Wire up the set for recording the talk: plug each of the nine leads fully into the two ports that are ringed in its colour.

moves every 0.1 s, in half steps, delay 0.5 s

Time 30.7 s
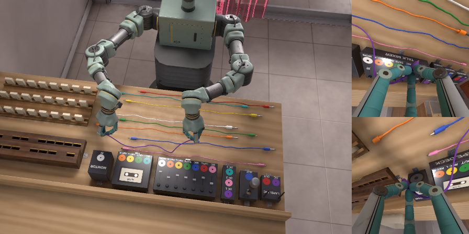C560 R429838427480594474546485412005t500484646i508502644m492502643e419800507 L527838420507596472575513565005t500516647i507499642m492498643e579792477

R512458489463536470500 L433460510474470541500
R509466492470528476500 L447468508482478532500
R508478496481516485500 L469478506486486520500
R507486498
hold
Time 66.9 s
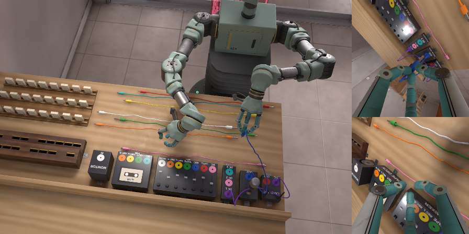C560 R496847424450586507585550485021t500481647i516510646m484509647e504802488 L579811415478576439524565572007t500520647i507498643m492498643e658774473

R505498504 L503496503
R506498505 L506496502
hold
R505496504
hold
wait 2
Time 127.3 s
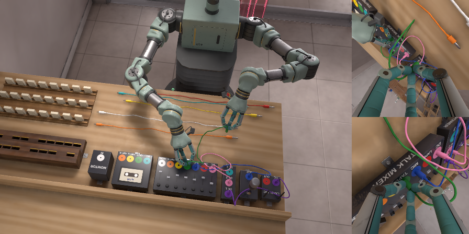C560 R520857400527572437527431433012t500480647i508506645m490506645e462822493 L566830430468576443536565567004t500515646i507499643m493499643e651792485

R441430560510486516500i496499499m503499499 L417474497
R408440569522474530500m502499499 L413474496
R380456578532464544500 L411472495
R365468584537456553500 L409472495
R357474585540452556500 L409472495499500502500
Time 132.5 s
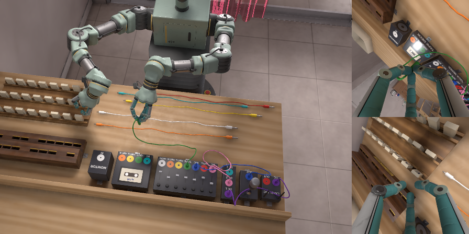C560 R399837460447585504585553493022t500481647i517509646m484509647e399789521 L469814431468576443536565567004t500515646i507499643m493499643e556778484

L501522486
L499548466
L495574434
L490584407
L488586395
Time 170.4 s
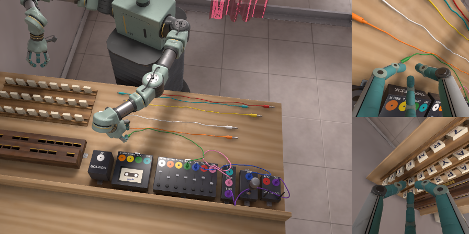C560 R341829519477594476525482405022t500481647i517509646m484509647e333785599 L448854437524593528560463571024t500520647i517490646m483490647e484803470

R561526447531426528500 L558450511472528516500
R560526448530426530500 L577452516471528517500
R560526448531426528500 L592456520471528517500
R559526450529426528500 L599458524469530516500
R557526449529426528500 L601460525470530514500
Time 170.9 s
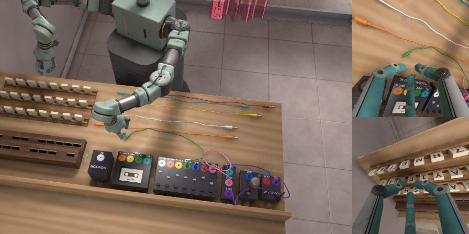C560 R348833511471594481560502420022t500481647i517509646m484509647e336784586 L447846436520597513571476566023t500520647i517490646m483490646e494798468

R557528449529426528500 L598460525471528513500
R557526449529426528500 L592464523474526513500e620528523
R555526452529430528500 L583468521477524512500
R552524455527434527500e541540430 L572472520480520512500
R543520463524444522500 L557476515484516507500
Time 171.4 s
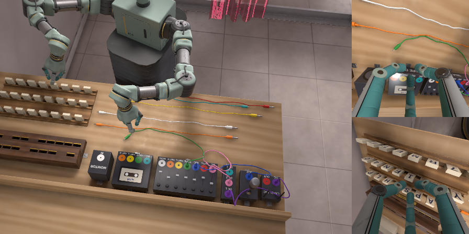C560 R359839501462591484587530461022t500481647i517509646m484509647e342785568 L461838437509599491584497554023t500520647i517490646m483490646e520796466

R534516471517456517500 L544480512488512506500
R521508484510472510500 L526486509492508504500
hold
R503500500502494501500
hold
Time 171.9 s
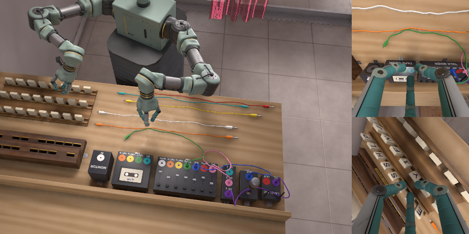C560 R370844490453587481586549513022t500481647i517509646m484509647e350790553 L478831440497596473592514537023t500520647i517490646m483490646e545800470

hold
hold
hold
hold
R496498505 L497498503
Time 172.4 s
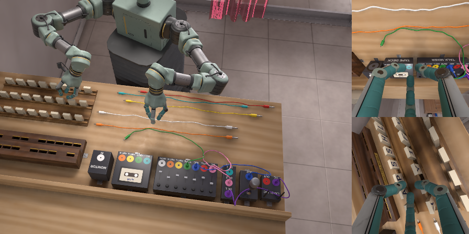C560 R374846486451585479578553534022t500481647i517509646m484509647e353794548 L484829441492594467593519531023t500520647i517490646m483490646e552802472

hold
L496498505
hold
R499496504
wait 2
B499503504
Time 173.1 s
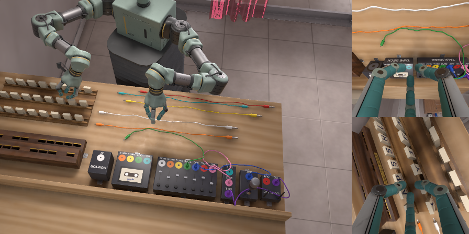C560 R374847486451585479578553534022t500481647i517509646m484509647e353794548 L484829441492594467593519531023t500520647i517490646m483490646e552802472

R500498503 B497513515
B494528531
B491542547
B488553560
B486560568
B486562570
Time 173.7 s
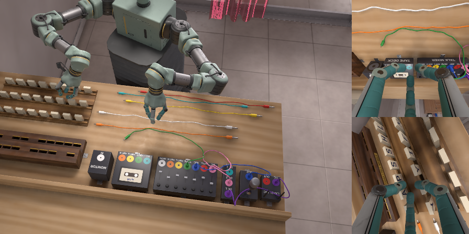C560 R374847486451585479578553534022t500481647i517509646m484509647e353794548 L484829441492594467593519532023t500520647i517490646m483490646e552802472

B486558566
B488550558
B490539546
B494526530
B498511513
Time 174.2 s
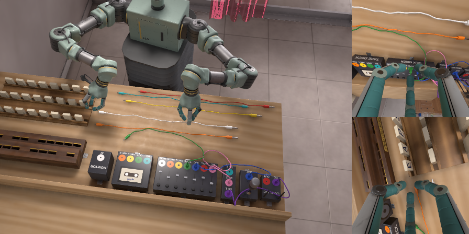C560 R414847466456585471571553547022t500481647i517509646m484509647e382794524 L530829440497594467586519547023t500520647i517490646m483490646e592802482

hold
hold
hold
hold
hold
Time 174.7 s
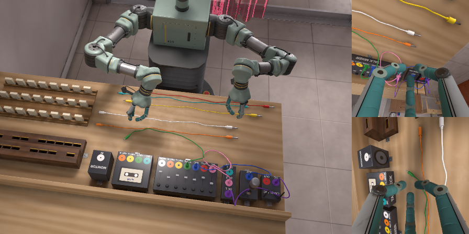C560 R459846453461585464561553558022t500481647i517509646m484509647e418794504 L578829447503594466577519561023t500520647i517490646m483490646e632801500

hold
hold
hold
hold
hold
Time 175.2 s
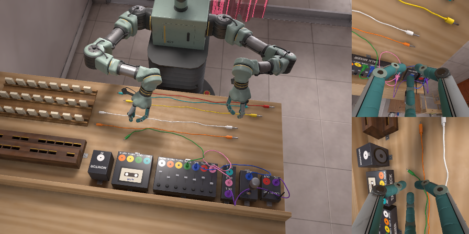C560 R460847452462585463561553559022t500481647i517509646m484509647e419794503 L579829448504594467576519562023t500520647i517490646m483490646e633802500

L500496503
hold
hold
R497512503 L496496502
R497534503 L494496501
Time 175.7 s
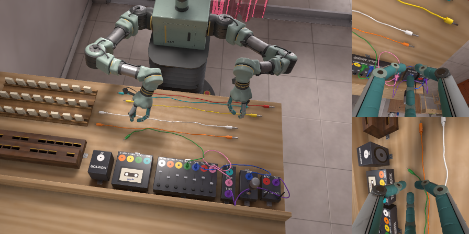C560 R461847452462585463561553559022t500481647i517509646m484509647e419794503 L580829448504594467576519562023t500520647i517490646m483490646e633802500

R497552503 L493496499501502498500
R496558502 L493496497
R497546500
hold
R499512502
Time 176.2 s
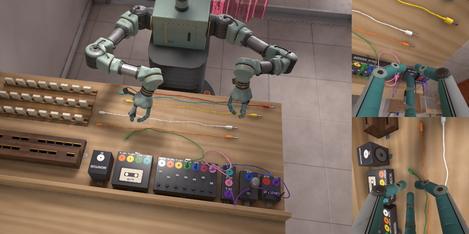C560 R461847452462585463561553559022t500481647i517509646m484509647e419794503 L580829448504594467576519562023t500520647i517490646m483490646e633802500

hold
hold
hold
R486514491490500510500
R475532480478500521500
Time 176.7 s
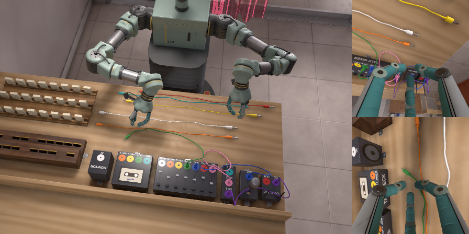C560 R461856452462585463561553559022t500481647i517509646m484509647e419801502 L579829447504594467577518561023t500520647i517490646m483490646e632801499

R466550469469498529500
R462560467468498530500
R467560471475498521500e503570493
R474556479484500513500e501568498
R483544486
R488532493
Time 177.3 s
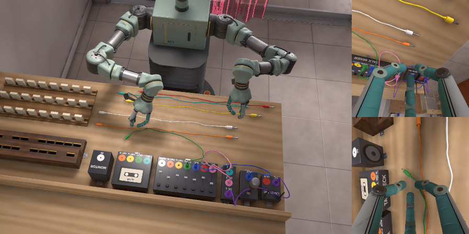C560 R459859450458582460559558557022t500481647i517509646m484509647e419803501 L579829447504594467577518561023t500520647i517490646m483490646e632801499

R494518498
hold
hold
hold
Rm500502501
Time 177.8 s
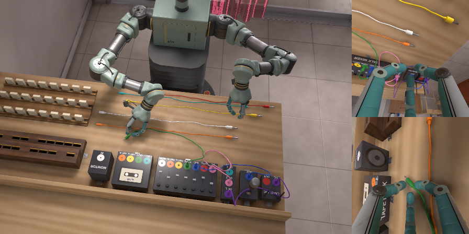C560 R453870444448568449549573547022t500481647i517509646m484509647e420814500 L579829447504594467577518561023t500520647i517490646m483490646e632801499

Ri499503501
Rt500503499i483492493m518491491
Ri481491490
Ri484492492
Ri491498495m510497495 L497496503
Ri491500496m510499495
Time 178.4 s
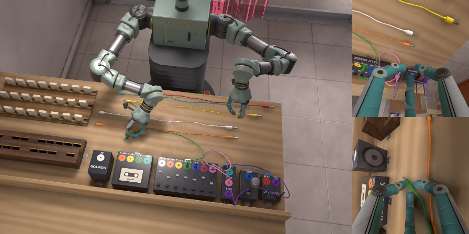C560 R453872444448568448549574547020t500481647i516508646m484508646e420816500 L579829447504594467577518561023t500520647i517490646m483490646e632801499

hold
hold
hold
Ri492501496
hold
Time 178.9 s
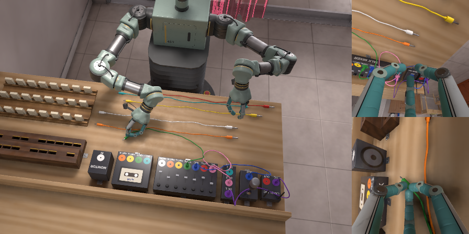C560 R452872444448568449549573547005t500484646i508501642m493501642e420817500 L579829447504594467577518561023t500520647i517490646m483490646e632801499

hold
hold
hold
R500498503
hold
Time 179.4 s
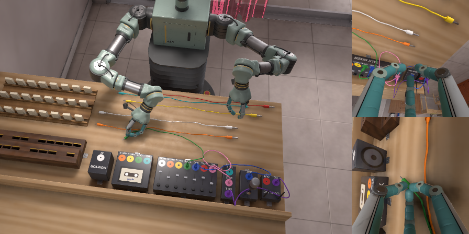C560 R452872444448568449549573547005t500484646i508501643m493501642e420816500 L579829447504594467577518561023t500520647i517490646m483490646e632801499

hold
R507468508498508490500 L496500502501502496500
R513438513494518482500 L492504501502506494500
R517414511490532468500 L488508498505510491500
R517412504487542459500 L486512499508512491500
R516424493483550451500 L483516496510514488500
R514436483482554446500 L480518496511516486500
R513446477480556442500 L478520495513518484500
R512450476480558442500 L475522495514520483500
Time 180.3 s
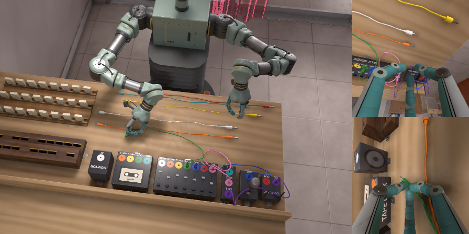C560 R454868445449570450555572543005t500484646i508502643m493502642e420814500 L578830447505594468578516560023t500520647i517490646m483490646e631801499

R512452476481558441500 L475524495514520480500e461492471
R512450476480558442500 L474524494514522480500e457488470
R512450476480558442500 L474524494514522480500e456482472
R512450476480556442500 L474524494515522481500e457486473
R513452477480556442500 L474526494515522481500e451486471
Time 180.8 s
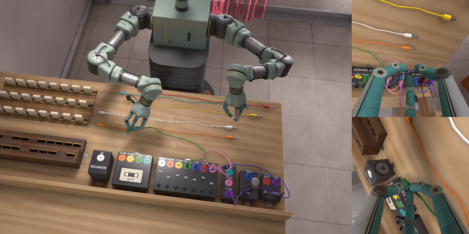C560 R457855442458580457585551511005t500484646i508501643m493502642e420802501 L575833446510596474585505553023t500520647i517490646m483490646e627801495

R510452478480556442500 L474526494516522480500e451492471
R512452479480558442500 L474526494515522479500e447492470
R510452478478558441500 L474526494514522480500e449494471
R513452477478558441500 L475526495514522480500e447494473
R513452477478556441500 L475526495515522481500e451498475
